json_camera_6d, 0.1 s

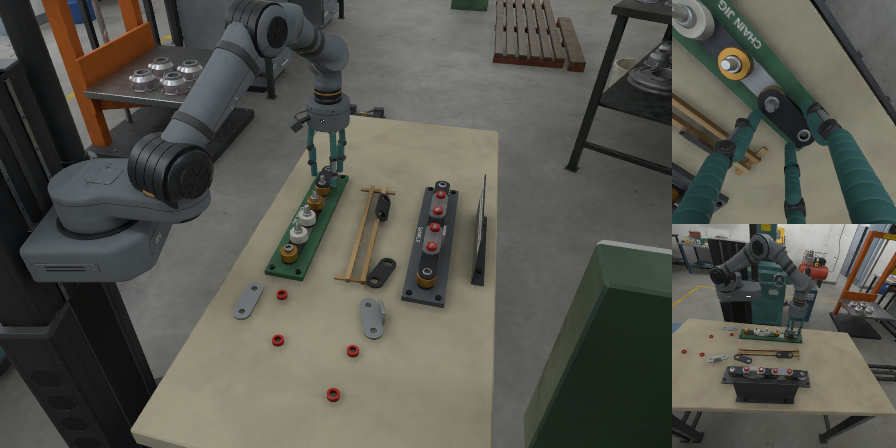R -17 -129 1243, 1 78 62, -97 -16 21, 62. Base. Camera 1581, -1 -78 -62
{"arm": {"position": [-0.017, -0.129, 1.243], "rotation": [-0.261, 0.601, -0.755, -0.965, -0.158, 0.208], "gripper": 0.062}, "base": [0.000, 0.000, 0.000]}

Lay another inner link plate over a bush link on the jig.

{"arm": {"position": [-0.010, -0.139, 1.229], "rotation": [-0.261, 0.600, -0.756, -0.965, -0.165, 0.203], "gripper": 0.062}, "base": [0.000, 0.000, 0.000]}
